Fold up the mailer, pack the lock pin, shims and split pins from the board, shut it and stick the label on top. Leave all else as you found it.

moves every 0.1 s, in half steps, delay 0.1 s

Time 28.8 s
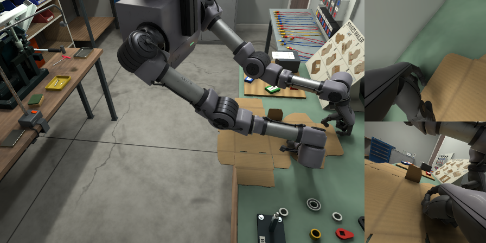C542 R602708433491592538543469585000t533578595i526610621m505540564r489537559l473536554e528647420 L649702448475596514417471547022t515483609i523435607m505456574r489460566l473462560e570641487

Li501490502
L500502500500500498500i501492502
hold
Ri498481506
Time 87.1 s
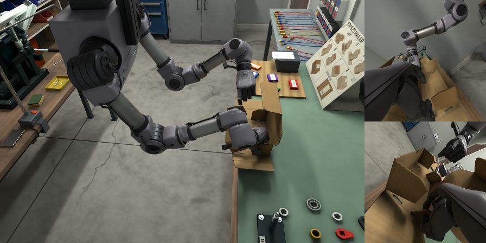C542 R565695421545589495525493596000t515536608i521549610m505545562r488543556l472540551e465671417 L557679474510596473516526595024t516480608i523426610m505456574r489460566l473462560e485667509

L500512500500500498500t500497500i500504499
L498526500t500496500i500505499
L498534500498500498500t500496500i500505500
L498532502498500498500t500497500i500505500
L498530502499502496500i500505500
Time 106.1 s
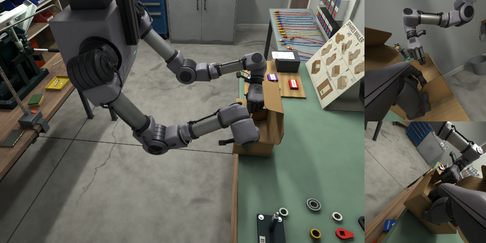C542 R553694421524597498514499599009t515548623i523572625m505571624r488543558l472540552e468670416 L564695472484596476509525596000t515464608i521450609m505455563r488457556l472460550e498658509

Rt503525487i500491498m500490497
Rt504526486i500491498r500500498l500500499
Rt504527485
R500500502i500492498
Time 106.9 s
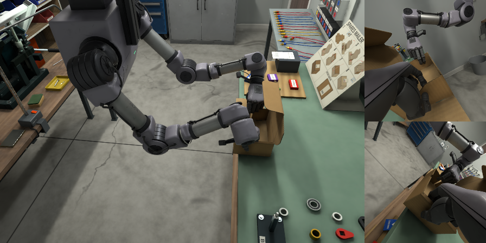C542 R553694421524597498514499599005t515549623i523569624m505569624r488544557l472540551e468670416 L564695472484596476509525596000t515464608i521450609m505455563r488457556l472460550e498658509

R504496501499504524500t501514494i501499500m500497499
R502496500498504526500t501512495i501500500m500498499
R502498500498502526500t502511495i501501500m500499499 Lt502494498
R502500500497502524500t502511496i501499500m500497500
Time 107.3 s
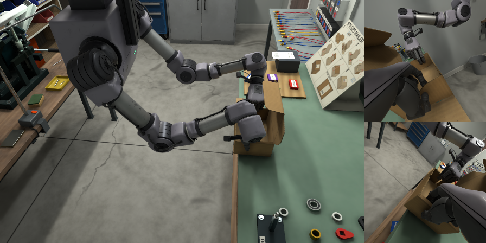C542 R553693421510599496515503599007t514548623i523570624m505569624r488543556l472541551e474667416 L564695472484596476509525596000t515464608i521450609m505455563r488457556l472460550e498658509

R501500504495502515500t502512496i501498500
R500502508492502509500i501499500m500497499
R500504510493502505500t502512496i501499500
R499504512493500505500t502511496i501499500m500498499
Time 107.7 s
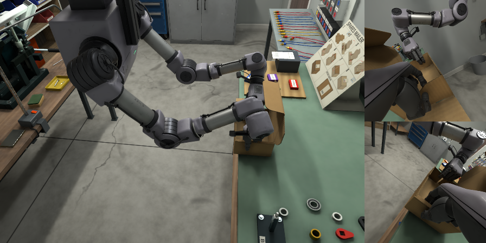C542 R553692421500600492515508598007t514548624i523570625m505569625r488543556l472541551e479664417 L564695472484596476509525596000t515464608i521450609m505455563r488457556l472460550e498658509

R500504510495500503500t502510497i501500500
Rt503511496i500498500
Rt503512496i500499500
R499504506500500500500m500499500
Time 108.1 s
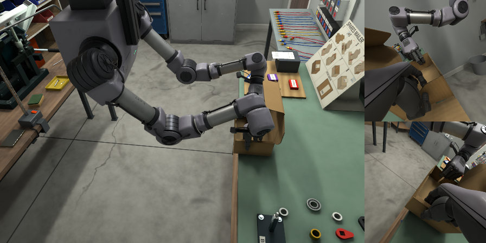C542 R553692421498599488515512598007t515548624i523570625m505569624r488543556l472541551e480663420 L564695472484596476509525596000t515464608i521450609m505455563r488457556l472460550e498658509

Rt502511496i500499500
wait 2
R498508510
R499514512
R499520514
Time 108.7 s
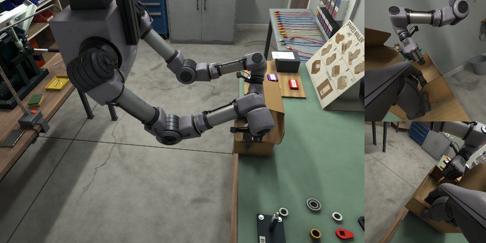C542 R553692422498599488516513598007t515547624i523570625m505569624r488543556l472541551e480663420 L564695472484596476509525596000t515464608i521450609m505455563r488457556l472460550e498657509

R497524512
R496528509
R496532509t501515495m500498500
R494536507
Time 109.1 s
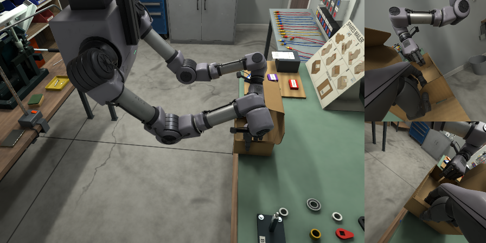C542 R554693423499599488515512598011t515543626i522569625m505569624r488543554l472541551e479663421 L564695472484596476509525596000t515464608i521450609m505455563r488457556l472460550e498657509

R493540505m500498499
R493542505
R491542502
R491542502
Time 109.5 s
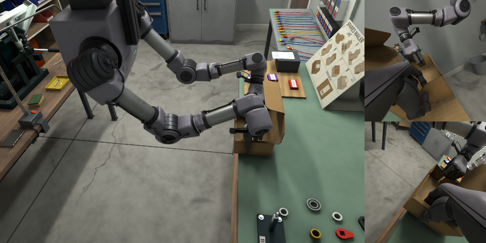C542 R555694423502599487515512598013t515540626i522569625m505567624r488542552l472541551e479663422 L564695472484596476509525596000t516464608i521450609m505455563r488457556l472460550e498657509

R491544502
R489546502
R489546502
R490546500
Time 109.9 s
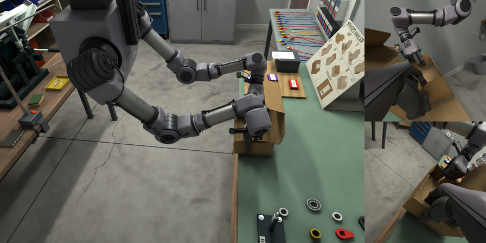C542 R555694423503599487515513598014t515540626i522569625m505567624r488542552l472541551e478664422 L564695472484596476509525596000t516464608i521450609m505455563r488457556l472460550e498658509

hold
R490546500
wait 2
R490536500t502528489i500496499m500496499r500500505l500499500
R490524500t504539482i499491497m500491497
R490514500t505540481i499490498m500490497
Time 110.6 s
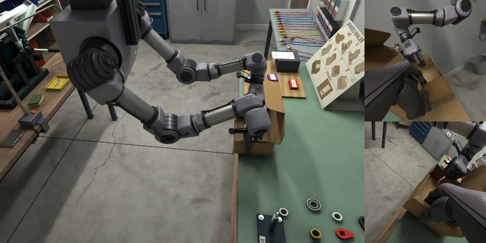C542 R555694423503599487515513598012t515540626i522567624m505566623r488542552l472540551e478664422 L564695472484596476509525596000t516464608i521450609m505455563r488457556l472460550e498658509

R491506502i499492498r500501504
R491502502
R492500500505502507500m500491496
R494496499505502505500l500501500
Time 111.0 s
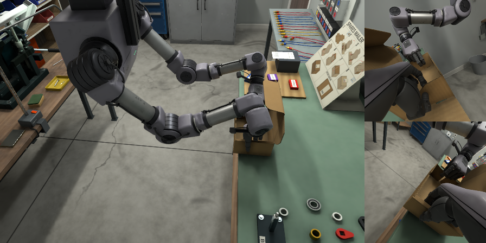C542 R554694423500599487515513598009t514542626i522566624m505566624r488543553l472540551e479664422 L564695472484596476509525596000t515464608i521450609m505455563r488457556l472460550e498658509

R496496499505502505500
R498496500i499491497
Rt506535483
R500500500503502503500
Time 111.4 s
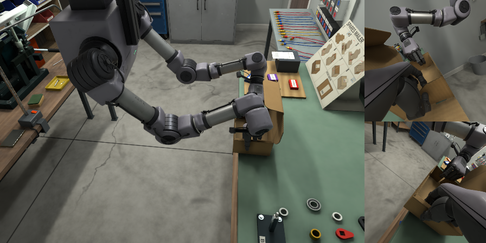C542 R553693423499599488515512598007t514544625i522566624m505566624r488544555l472541551e479663421 L564695473484596476509525596000t515464608i521450609m505455563r488457556l472460550e498657509

Rt507535483
hold
hold
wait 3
R498506500
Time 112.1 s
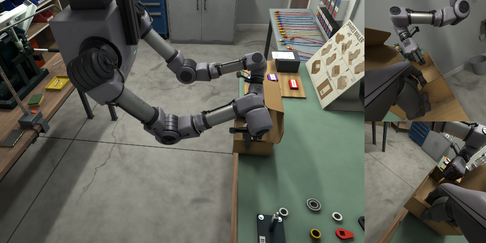C542 R554693423500599489515511598007t514544625i522566624m505565624r488544555l472541551e479663421 L564695473484596476509525596000t515464608i521450609m505455563r488457556l472460550e498657509

R498512500
R498516502
R498520502t507535483
R498524502
